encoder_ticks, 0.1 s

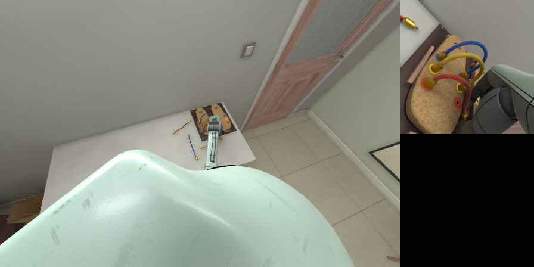R joints -37 9 87 -9 -52 -13, 567 331 856, 27 -15 -95, 68 73 7, 16, tips 19 32 149, 21 81 150, 8 52 89, -13 48 79. Torso joints 758. Base. Head 43 60. Camera 79 45 1721, 37 34 -87, 68 -74 0
1632,2147,3034,1950,1459,1901,16,19,32,149,21,81,150,8,52,89,-13,48,79,758,0,0,2048,2532,2732

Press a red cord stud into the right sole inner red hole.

1632,2147,3034,1950,1459,1900,13,20,35,149,21,78,150,8,52,89,-13,48,80,758,0,0,2048,2532,2732
